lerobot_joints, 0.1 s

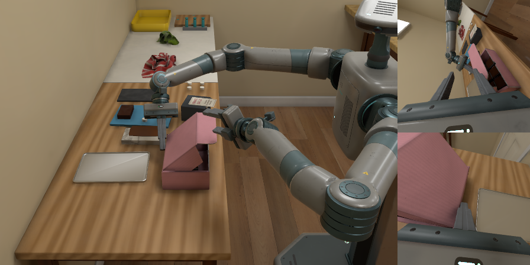R joints 87 27 -96 60 -45 65 -75, 751 -65 882, -7 70 -71, 100 10 0, 0. L joints 97 61 -95 133 -125 21 -29, 571 80 1073, 49 -82 -30, -46 6 -89, 60. Torso joints 620. Base. Camera 599 1232 1708, 1 -86 -51, -100 -1 -1
{"right_j1.pos": 87.2, "right_j2.pos": 26.6, "right_j3.pos": -96.0, "right_j4.pos": 59.6, "right_j5.pos": -44.9, "right_j6.pos": 65.3, "right_j7.pos": -75.5, "right_grip.pos": 0, "left_j1.pos": 97.1, "left_j2.pos": 61.2, "left_j3.pos": -95.1, "left_j4.pos": 133.3, "left_j5.pos": -124.6, "left_j6.pos": 20.6, "left_j7.pos": -29.1, "left_grip.pos": 47, "t1.pos": 619.8, "forward.pos": 0.0, "left.pos": 0.0, "turn_left.pos": 0.0}

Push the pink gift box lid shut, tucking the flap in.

{"right_j1.pos": 87.0, "right_j2.pos": 26.6, "right_j3.pos": -96.0, "right_j4.pos": 59.5, "right_j5.pos": -44.9, "right_j6.pos": 65.2, "right_j7.pos": -75.7, "right_grip.pos": 0, "left_j1.pos": 95.9, "left_j2.pos": 49.8, "left_j3.pos": -86.7, "left_j4.pos": 135.9, "left_j5.pos": -129.1, "left_j6.pos": 41.9, "left_j7.pos": -9.3, "left_grip.pos": 48, "t1.pos": 622.3, "forward.pos": 0.0, "left.pos": -0.2, "turn_left.pos": 0.0}
